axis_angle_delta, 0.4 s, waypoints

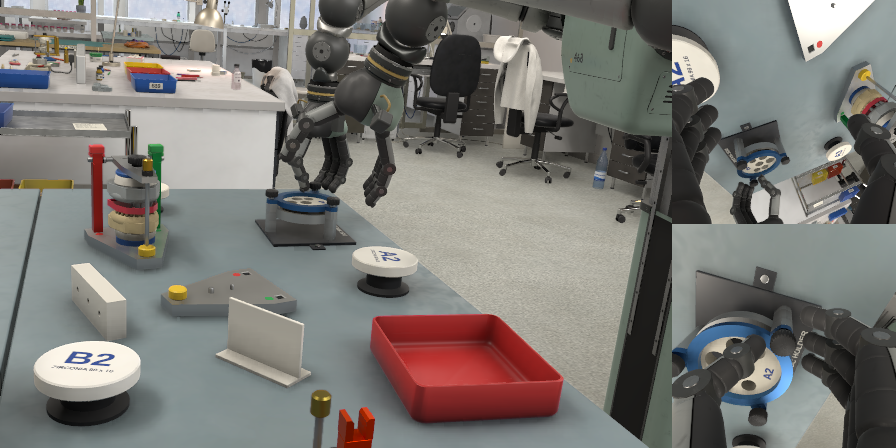R 579 -103 942, 2 0 -100, -86 -52 -1, 30, tips 0 -25 145, 23 22 146, 0 23 146, -23 22 146. L 598 230 1034, 35 -22 -91, 93 1 36, 109, tips 0 64 145, 23 -63 146, 0 -63 146, -23 -63 146. Base. Camera 737 1217 1241, -15 -95 -27, -99 13 8

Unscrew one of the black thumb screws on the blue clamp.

right position: 0.0 -0.1 0.0; rotation: 0.01 0.00 -1.00 51.9; gripper: 2.9; thumb: 0.0 0.0 0.0; index: 0.0 0.0 0.0; middle: 0.0 0.0 0.0; ring: 0.0 0.0 0.0
left position: 0.0 0.0 0.0; gripper: 10.9; thumb: 0.0 0.1 0.0; index: 0.0 0.0 0.0; middle: 0.0 0.0 0.0; ring: 0.0 0.0 0.0
base: 0.0 0.0 0.0
